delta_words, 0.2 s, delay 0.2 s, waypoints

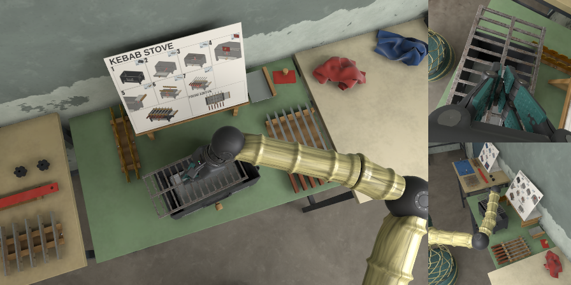R -68 983 187, -46 86 -21, -42 0 91, 8. Base. Camera 1221, 0 96 29, 100 0 0

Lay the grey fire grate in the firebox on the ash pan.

R right 5 up 2 away 1 tipaway 0 close 8 B500500500
